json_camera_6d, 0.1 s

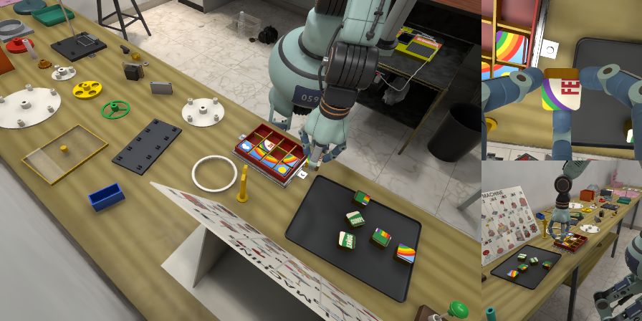R 181 -6 684, -4 64 77, 57 65 -51, 36, tips 0 -26 146, 22 12 146, -22 13 146. Base. Camera 609, 4 -63 -78
{"arm": {"position": [0.181, -0.006, 0.684], "rotation": [0.822, -0.419, 0.387, 0.569, 0.649, -0.505], "gripper": 0.036, "thumb": [0.000, -0.026, 0.146], "index": [0.022, 0.012, 0.146], "middle": [-0.022, 0.013, 0.146]}, "base": [0.000, 0.000, 0.000]}

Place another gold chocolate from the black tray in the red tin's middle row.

{"arm": {"position": [0.161, -0.020, 0.693], "rotation": [0.609, -0.599, 0.519, 0.792, 0.493, -0.360], "gripper": 0.021, "thumb": [0.000, -0.021, 0.145], "index": [0.016, 0.009, 0.144], "middle": [-0.015, 0.009, 0.143]}, "base": [0.000, 0.000, 0.000]}
